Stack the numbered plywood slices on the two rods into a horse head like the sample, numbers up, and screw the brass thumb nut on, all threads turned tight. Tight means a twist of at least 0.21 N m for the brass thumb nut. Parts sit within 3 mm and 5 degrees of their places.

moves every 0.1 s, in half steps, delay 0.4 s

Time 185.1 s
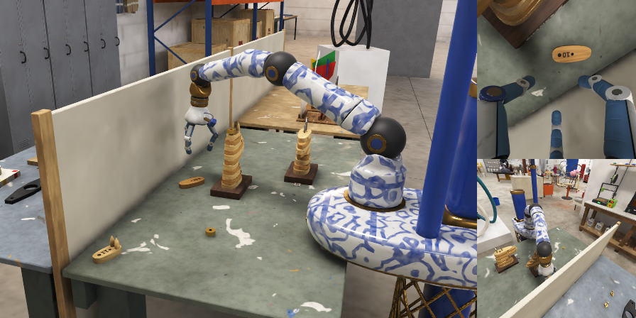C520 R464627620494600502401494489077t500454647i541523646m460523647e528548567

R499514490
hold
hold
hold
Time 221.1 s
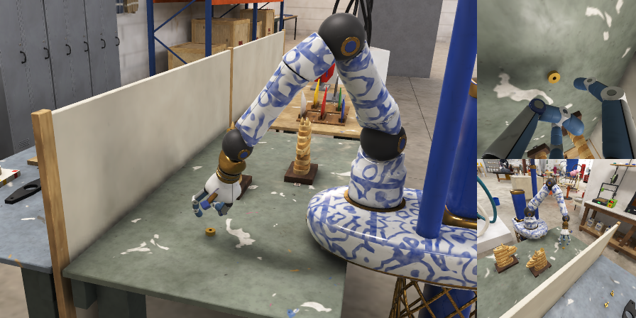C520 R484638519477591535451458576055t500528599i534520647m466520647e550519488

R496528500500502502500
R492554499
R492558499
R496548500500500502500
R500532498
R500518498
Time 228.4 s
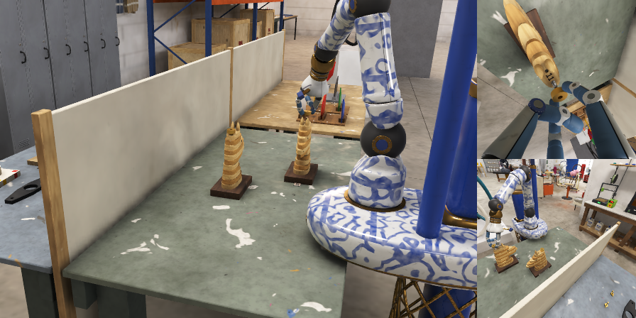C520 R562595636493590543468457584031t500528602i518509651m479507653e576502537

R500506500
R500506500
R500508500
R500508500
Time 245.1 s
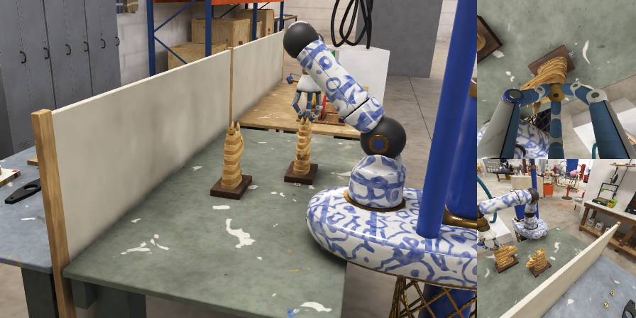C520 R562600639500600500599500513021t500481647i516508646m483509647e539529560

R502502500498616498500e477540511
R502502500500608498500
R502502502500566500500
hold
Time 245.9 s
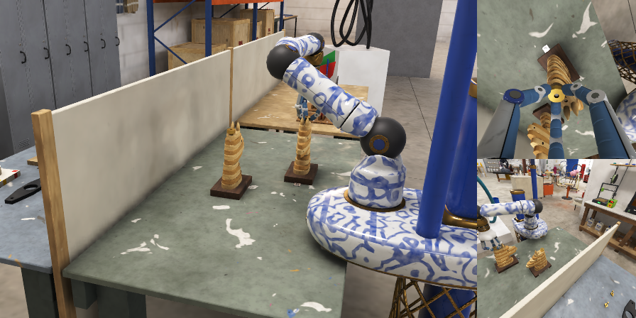C520 R562600639500600500511500401021t500482646i515509647m482509647e529543564

R502500500i501500500m499500500
Rt500498500i501501500m499500500
Rt500498500i502501500m499501500
Rt500497500i502501500m498501500
Rt500497500i503502500m498502499
Rt500499500m498502499
Rt500499500i502501500m499501500
Rm501500500
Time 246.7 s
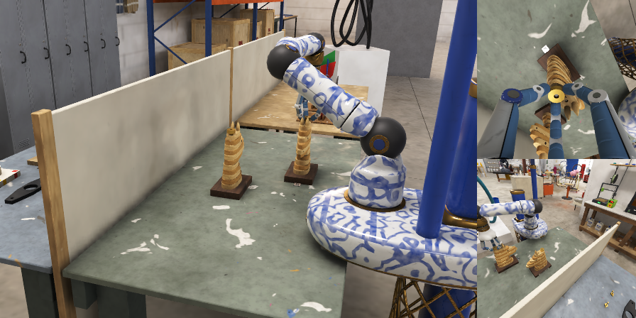C520 R562600639500600500510500400027t500479646i517511647m479510648e529543564

R500498500m501500500
R500496500i501500500
R500494500m501500500
R500492500
R500492500500474500500
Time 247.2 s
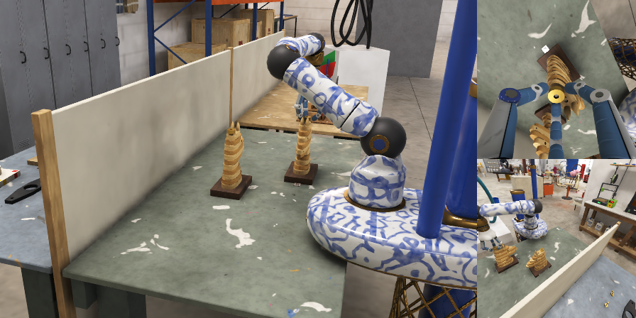C520 R562600639500600500510500400032t500477647i520512647m477512647e529543564

R500496500500428500500e509482495
R500498500500398500500
R500498500500388500500
R500498500500386502500e521466490
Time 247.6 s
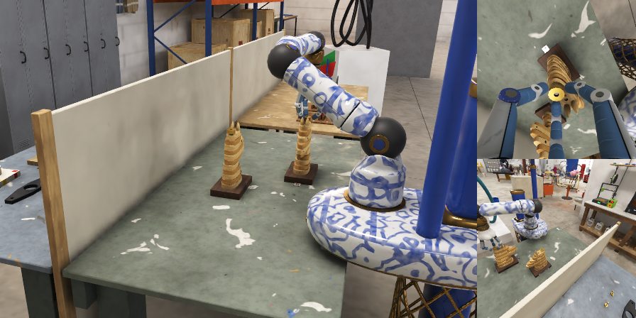C520 R562598639500600500513500401032t500477647i521512647m479512647e530542564

R500500500500386502500
R500500500502386502500
R500498500502386502500e525468491
R500498498500386500500
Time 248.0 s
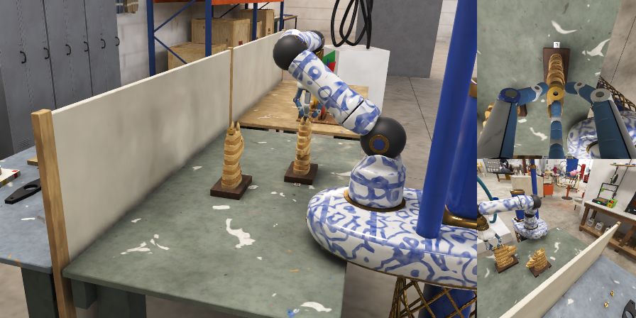C520 R562598639500600499578499437032t500477647i521512647m479512647e533536562

R500500500500386500500
R500500500500384502500
R500498500500386502500e532474496
R500498500502386500500
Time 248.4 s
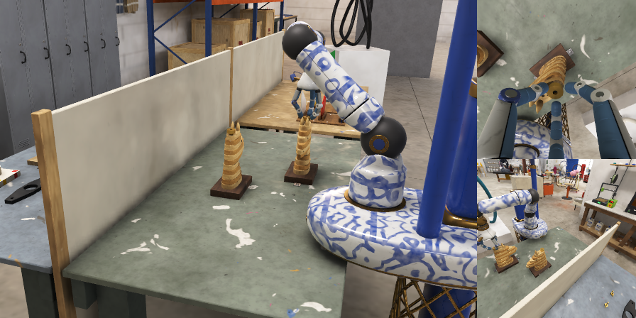C520 R562598639500600500598500519032t500477647i521512647m479512647e539529561

R500500500502386500500
R500498500500386502500
R500498500498386502500e530484501
R500500500500386500500
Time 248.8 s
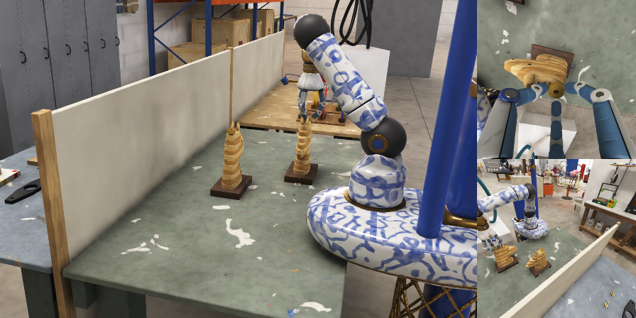C520 R562598639500600500547500588032t500477647i521512647m479512647e546522560

R500500500500386500500
R500498500500386500500
R500498500500386502500
R500500498500386502500e522490502
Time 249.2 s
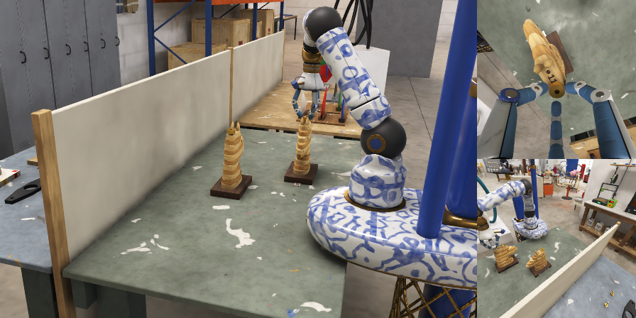C520 R562598639500600500463500593032t500477647i521512647m479512647e554518560

R500500500500386500500
R498500500500386500500
R500498500500386502500
R502498498500386502500
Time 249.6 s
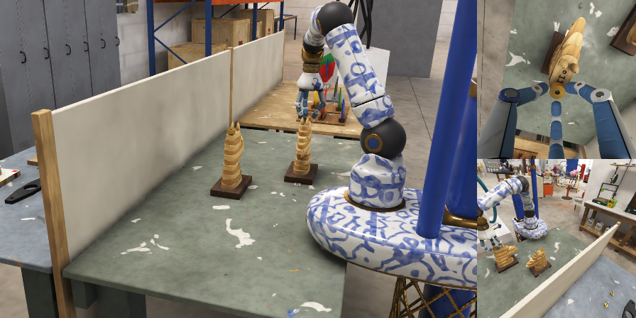C520 R562598639500600500405500531032t500477647i521512647m479512647e561514560

R500500500500386500500
R500500500500412500500
R500502500500460502500
R500502500500490502500
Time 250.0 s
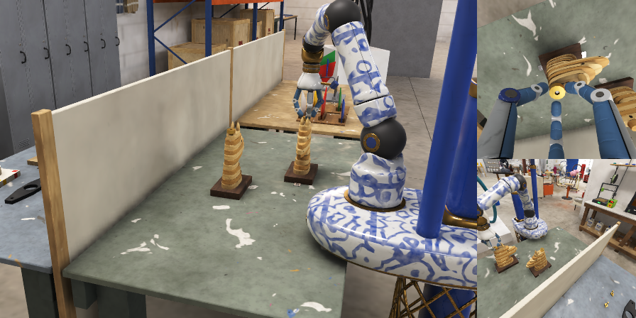C520 R562598639500600500415500447032t500477647i521512647m479512647e566512561

hold
R500500500
hold
hold
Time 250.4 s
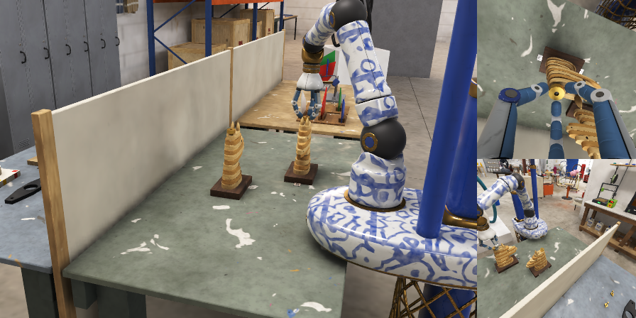C520 R562598639500600500453500412032t500477647i521512647m479512647e570512561

R500504500t500505500i495497500m505497500
R502506500
R502506500t500505500i495497499m506497499
R502504500t500505500m501500499
R502504500t500501499i497498498m505498498
R502502500500508498500t500505497i492495496m510494495
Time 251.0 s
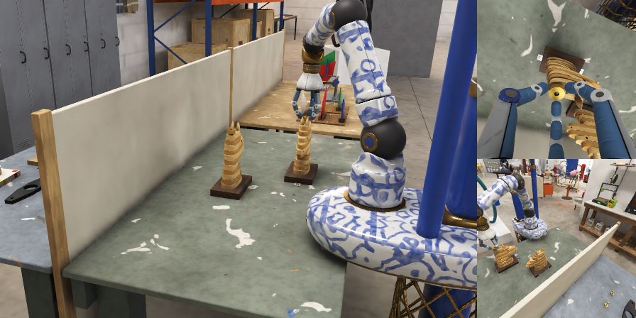C520 R562599639500600500452500412030t500477647i520512647m480511647e570512561

R500502500500548498500t500509496i487492494m516491493e483504496
R500502500500592500500t500510495i486492493m517489491
R502500500500612500500m515489492
R502500500500614498500
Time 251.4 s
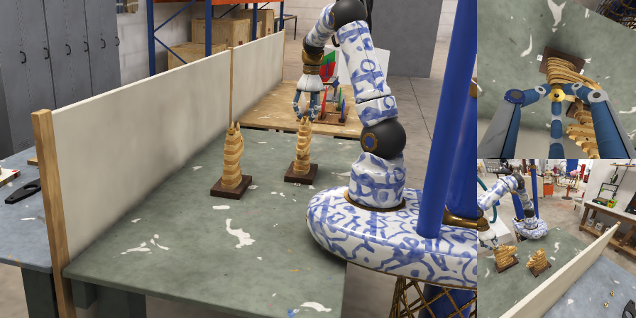C520 R563599639500600500452500412024t500482647i517510647m481511647e570512562

R502502502500616498500
R502502502500618498500e468512498
R502500502500616498500
R502500502500616500500
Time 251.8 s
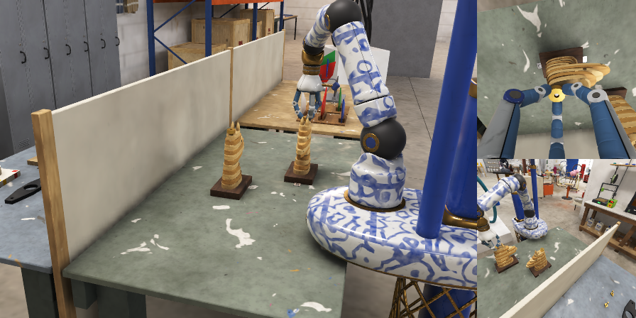C520 R562600638500600500412500452022t500482646i516509646m483511647e566513561

R502502502500616500500i485494493m513488493
R504502502500616498500e464518500
R504500502500616498500
R504502502500616498500
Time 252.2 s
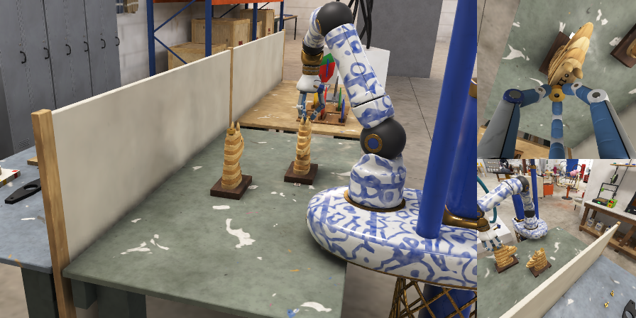C520 R562600638500600500407500537022t500482646i517509646m484511647e560515560

R504502502500616500500
R504500500500614500500t500511495i484495493m511488493e462526502
R504502500500614498500
R504502500498616498500
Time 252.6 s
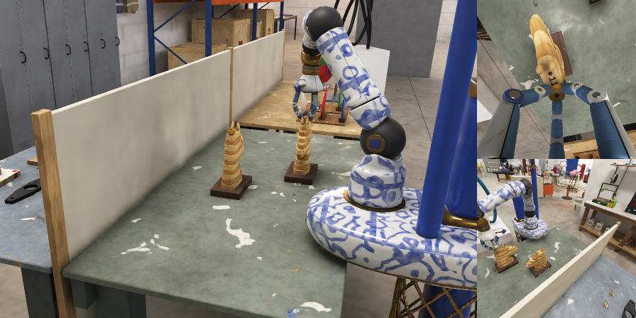C520 R562600638500600500469500595021t500482646i517509646m484510647e553518560

R504502500500616500500
R504502500500616500500e464532506
R504502500500616498500
R502502500498616498500
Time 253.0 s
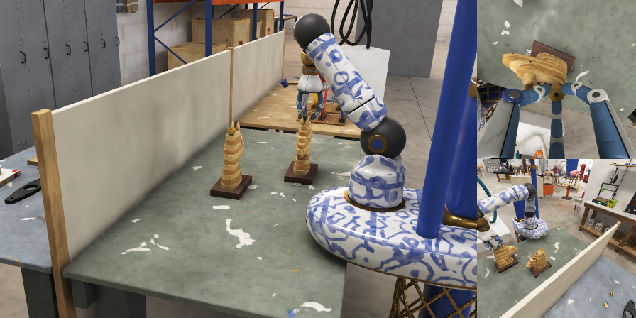C520 R562600639500600500553500585021t500481646i516508646m484509646e545523560

R502502500500616500500i488494494e471536507
R502502500500616498500
R502502500500616498500
R502502500500616500500e477538511
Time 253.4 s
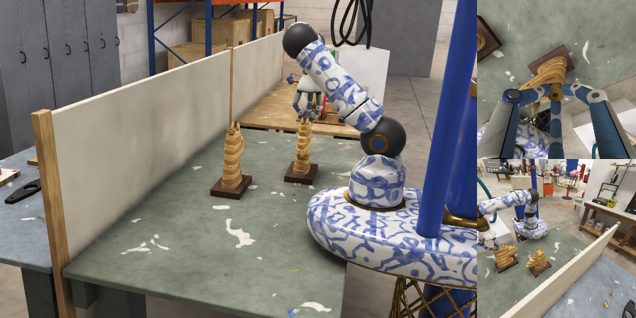C520 R562600639500600500599500513021t500480646i515509646m483508646e538529561

R500502500500616500500i490493495m514491493
R500502502498606498500
R500502502498566500500i491492495
R502502502500524500500
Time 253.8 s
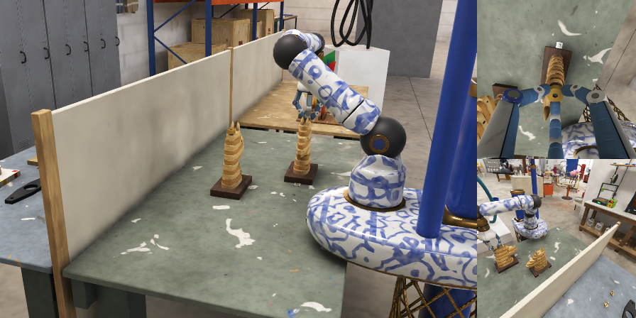C520 R563600638500600500574500432021t500481646i514509646m482508647e533536562

Ri490491494
hold
R500500500500500500500
Ri491490494m514490492
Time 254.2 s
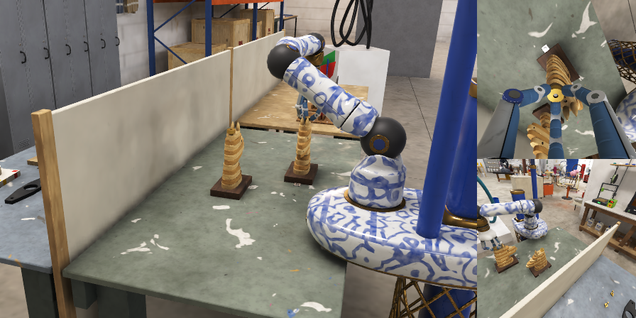C520 R562600638500600500510500401021t500481646i514510646m482509647e530543564

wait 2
Rt500510496i492492495m512492494
R502500502t500504498i497497498m505497498
R502500504500498500500t500499500i501500500m499500500
Rt500499500i501500500m499500500
Rt500498500i502500500m499500500
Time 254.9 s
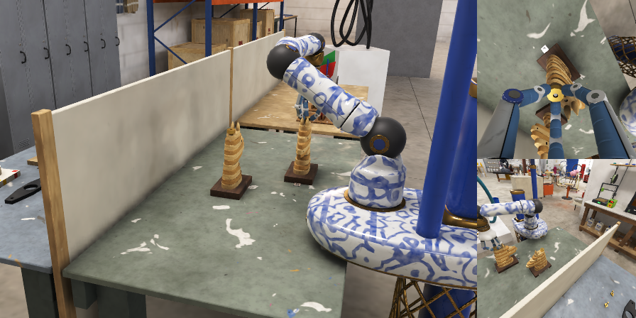C520 R562600638500600500508500400021t500481646i514509646m482508647e529543564

Rt500497500i502500500m499500500
Ri502501500m499500499
Rt500499500m499500499
Rm499500499
R500498500
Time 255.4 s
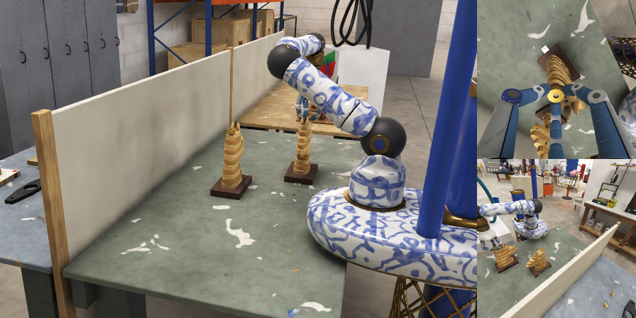C520 R563600638500600500509500400026t500480646i516511647m479510647e530543564

R500496500
R500492500
R500490500500496500500
R500494500500460500500i502501500
R500498500500414500500t500499500m501501500
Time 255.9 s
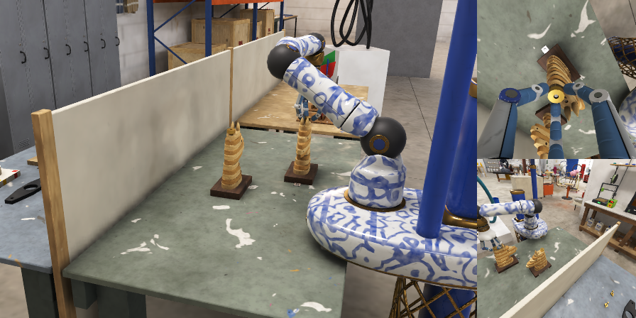C520 R563600639500600500509500400029t500478646i518511647m478511647e530543564

R500498500500392500500e517470490
R500498498500386500500i502500500
R500500498500386502500i501500500e521468492
R500500500500384502500
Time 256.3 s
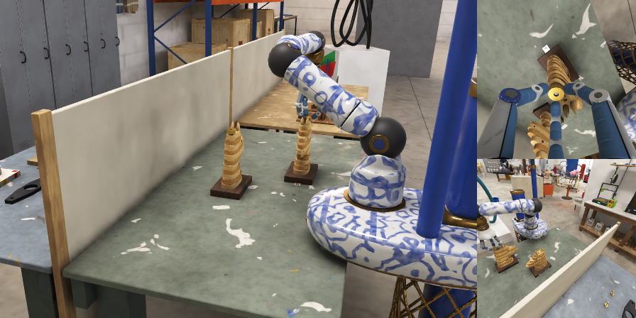C520 R563598639500600500521500402030t500478646i518512647m478511646e531541564

R500500500502384502500
R500498500502384502500
R500498500500386500500e528472495
R500498500500386500500
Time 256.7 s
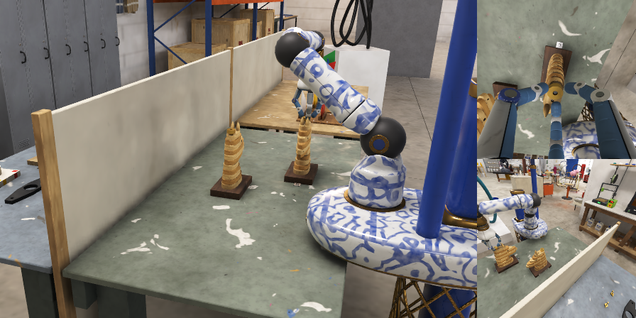C520 R563598638500600500587500451032t500477646i520512647m479512646e535534562

R500500500500386500500
R500500500500386502500e532476496
R500498500500386502500
R498498500500386500500
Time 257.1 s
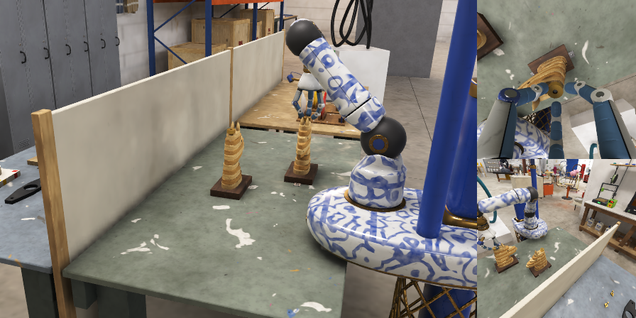C520 R563598639500600500593500536032t500477646i520512647m479512646e542526560

R500500500500384500500
R500500500500386502500e528482501
R500498500500384502500
R500500498500386500500
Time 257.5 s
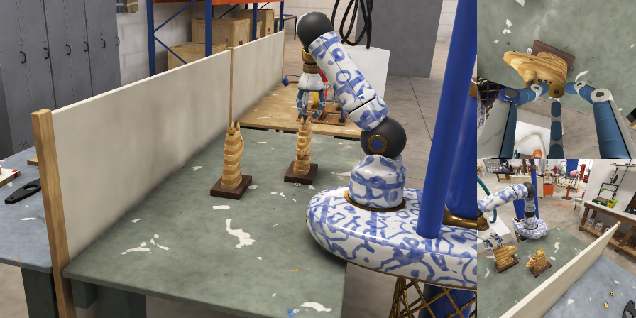C520 R563598639500600500532500595032t500477646i520512647m479512646e549520560

R502500500500384500500
R500498500500386502500
R500498500500386502500
R500500500500384500500e520494502
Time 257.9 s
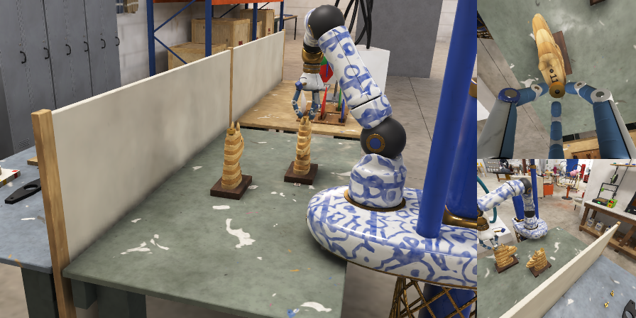C520 R562598639500600500447500585032t500477646i520512647m479512646e556516560

R500500500500386500500
R500500500500388500500
R502498500500386502500
R500498500500388502500
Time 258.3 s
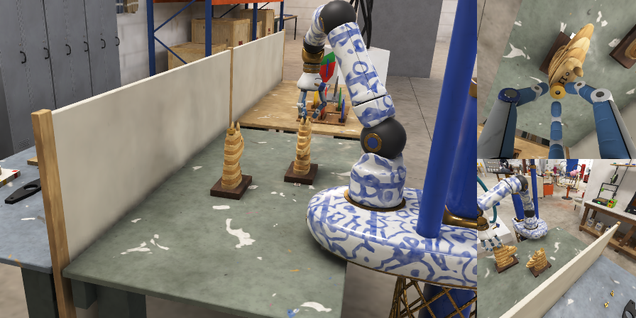C520 R563598639500600500403500524032t500477646i520512647m479512646e563513560

R500502500500424500500
R500502500500470500500
hold
hold
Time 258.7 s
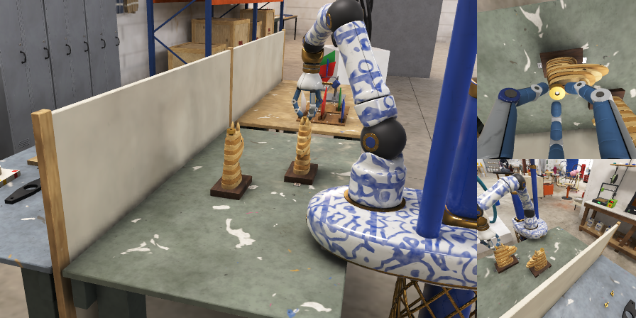C520 R563598639500600500426500432032t500477646i520512647m479512646e568512561

R500506498t500501500i499499500m501500500
R500510498t500504500i496497500m504498500
R500508498
R500504500t500504500i496497500m504498500
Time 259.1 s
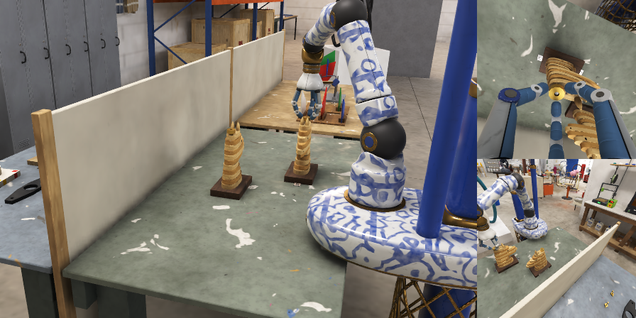C520 R563598639500600500454500411032t500477646i520512647m479512646e570511562

R500502500t500504501i495497500m500501500
R500502500500508500500t500499501
R500502500500550500500t500501499i497499498m504497498e483504496
R500502500500592500500t500505497i493497496m510494496
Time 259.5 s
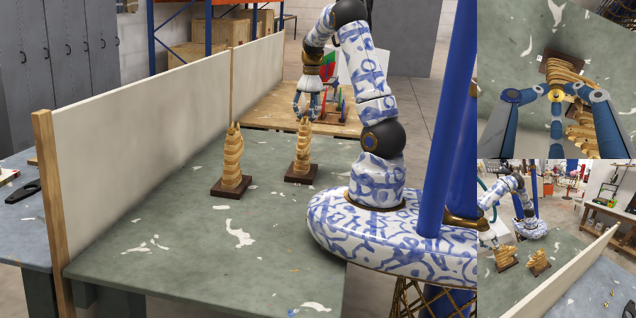C520 R563600638500600500453500412026t500480646i518510647m481511647e570512562

R498500500500610498500t500508496i489495494m512492495
R500500502500616498500t500508496i487495494m512492494
R500500502500614498500t500508496i486494493m513491493
R500500502500616500500t500508496i485494492m513490493
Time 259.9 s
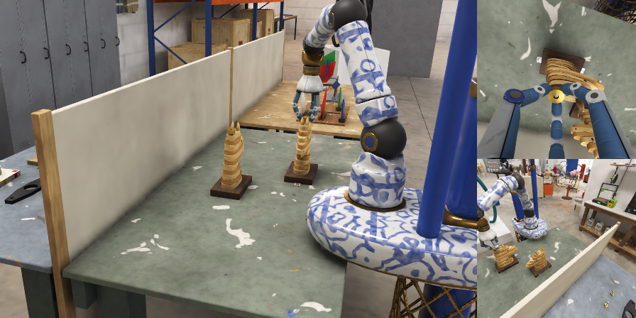C520 R563600638500600500439500421024t500481647i516508647m481512647e568512561

R502498502500614500500e470510497
R502498502500614498500i484495493
R502500502500614498500
R504498502500616498500
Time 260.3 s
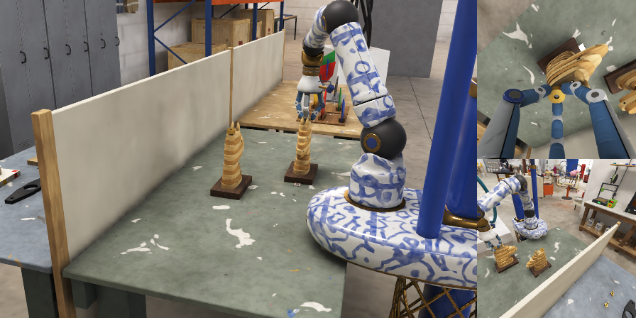C520 R562600638500600500400500494021t500483645i516507646m483512646e564513561

R504498504500616498500
R504500504500616498500e464522500
R506500501500614500500i484497493m511490494
R506500501500616498500
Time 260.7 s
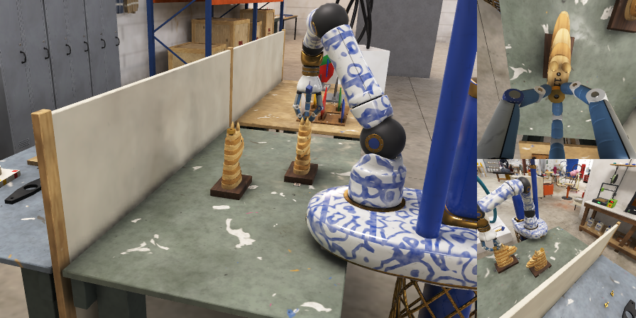C520 R562601638500600500431500572021t500482645i516506646m483511646e557516560

R506500499500614498500e462526502
R506500499500616498500
R506500499500616498500
R506500499498616500500e466532506
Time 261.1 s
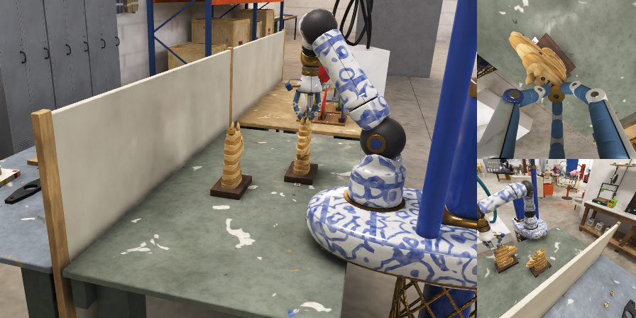C520 R562600638500600500512500599021t500482646i517506646m484511646e550520560

R506500497498614500500
R506500497500614498500
R504500498500614498500e468536506
R504500498498616498500
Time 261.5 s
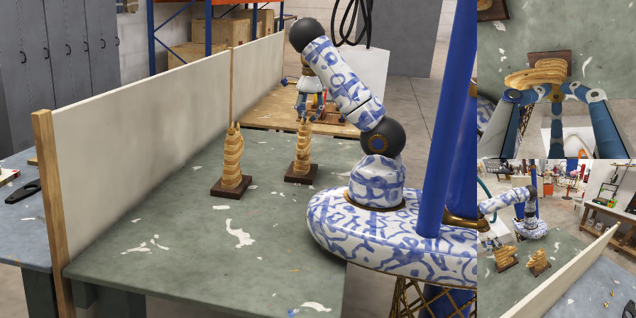C520 R562600639500600500578500563021t500482646i517506646m483510646e543525560

R504500498498616500500
R502500498500614500500e477536509
R502500498500614498500t501510496i486498493m514493493
R500500498498608498500
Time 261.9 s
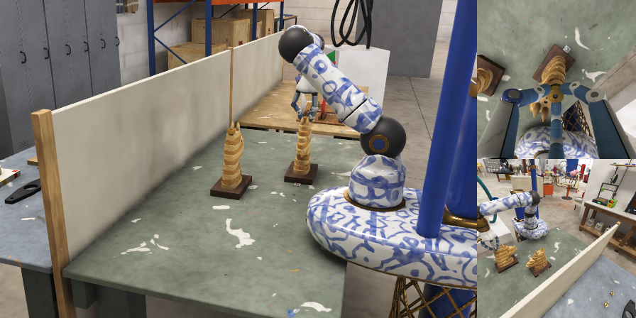C520 R562600639500600500596500471021t500481646i516506646m483509646e536533561

R500500500498566500500
R500500500500524500500
Rt501507497i488497495m512493494
Rt501505498i490498496m510494495
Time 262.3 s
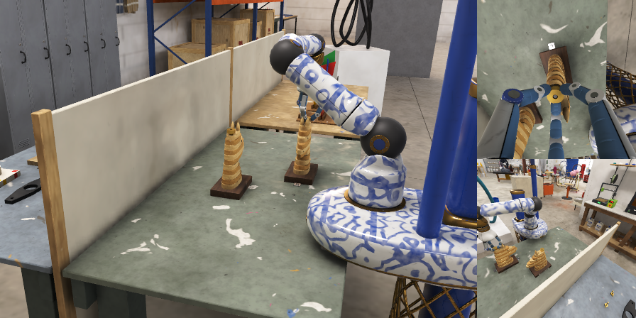C520 R563600639500600500538500408021t500481646i515507646m482509646e531540563

Rt500504498i493498497m508496496
Rt500501499i497499499m503498499
R500498500t500499500i501500500m500500501
Rt500499500i501501500m499501500
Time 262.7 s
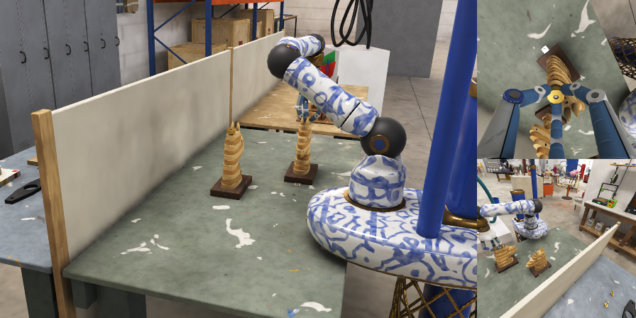C520 R563601639500600500509500400021t500482646i515507646m482511646e530542564

Rt500499500i501501500m499501500
Rt500498500i501501500m498501500
Ri501501500m498501500
hold
Rt500499500i502502500m500500499
Rt500498500i503503500
Rt500498501
R500498500
R500494500
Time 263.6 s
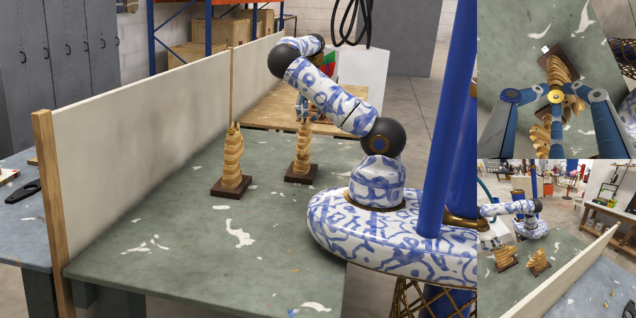C520 R563600639500600500510500400028t500479646i518509646m479512647e530542564

R500492500e498504500
R500492500500492500500
R500494500500452500500
R500496498500408500500
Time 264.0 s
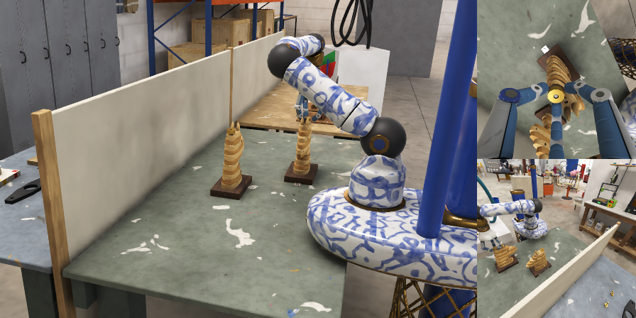C520 R562600639500600500510500400031t500476647i521511646m479512646e530542564

R500498500500388502500e517468490
R500500500500386502500
R500500500500386500500
R500498498500386500500e525466491
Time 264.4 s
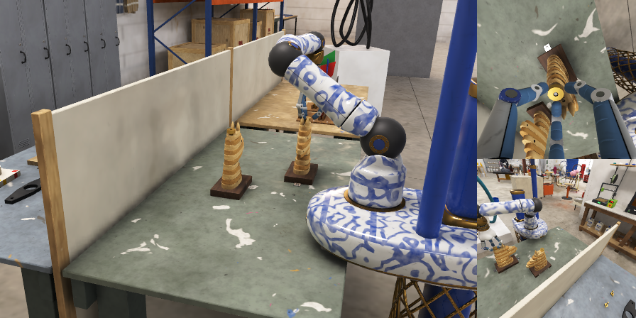C520 R563599639500600500535500406031t500476647i521512646m479512646e530541563

R500498500500384502500
R500500500500386502500e529468493
R500500500502386502500
R500498500502384502500
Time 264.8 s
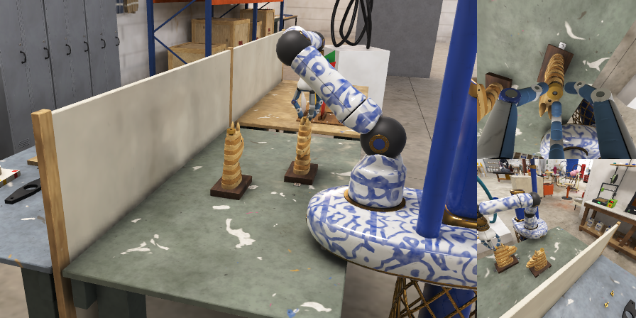C520 R563599638501600500594499466031t500476647i521512646m479512646e535533561

R500498500500384500500e530474497
R500500500500386500500
R498500500500386500500
R502498500500386502500
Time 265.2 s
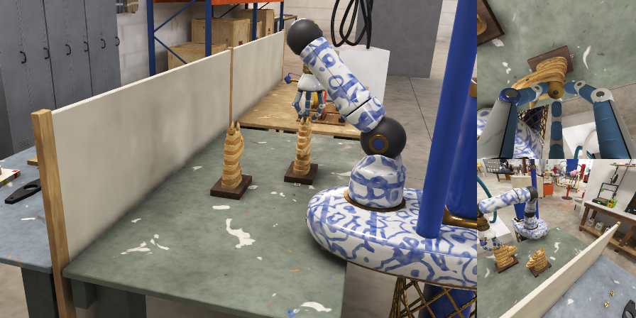C520 R562599638500600500591500540031t500476647i521512646m479512646e542526560

R502498500500386502500e530482501
R500500500500384500500
R498500498500384500500
R500498500500386500500
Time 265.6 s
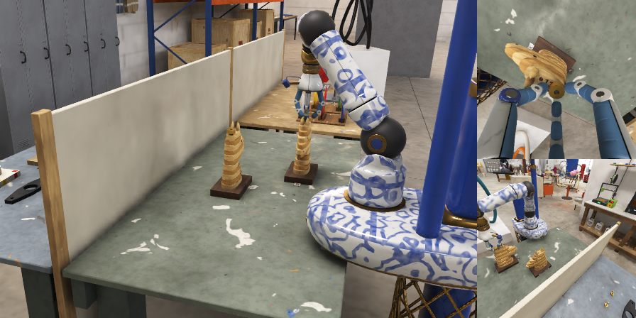C520 R562599638501600500516500599031t500476647i521512646m479512646e549520559

R502498500500388500500
R500500500500386502500
R500500500500386502500e522492502
R500500500500386500500
